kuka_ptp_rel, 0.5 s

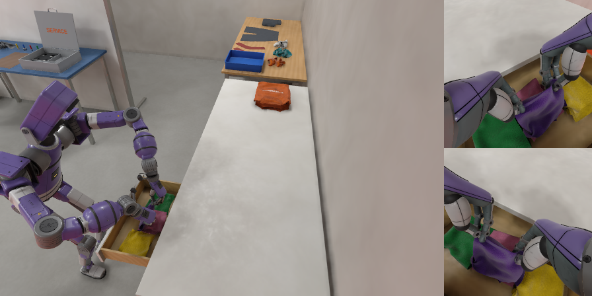R joints 109 37 -96 91 -101 55 -122, 538 -60 805, -40 28 -87, 92 12 -38, 0, tips 11 45 122, 22 55 126, 2 58 126, -12 48 121. L joints 125 28 -120 90 91 -39 62, 537 30 805, -40 -27 -88, -92 16 37, 0, tips 11 -50 120, 20 -45 122, 3 -58 127, -13 -47 122. Torso joints 373. Base. Camera 1045 -749 1956, -13 74 -66, 98 19 2

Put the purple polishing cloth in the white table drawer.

R: PTP_REL {A1 -1.38, A2 -0.99, A3 -0.59, A4 -2.20, A5 -4.43, A6 -3.45, A7 0.28}
L: PTP_REL {A1 -1.69, A2 -1.05, A3 -1.05, A4 -1.84, A5 -6.73, A6 4.12, A7 3.08}
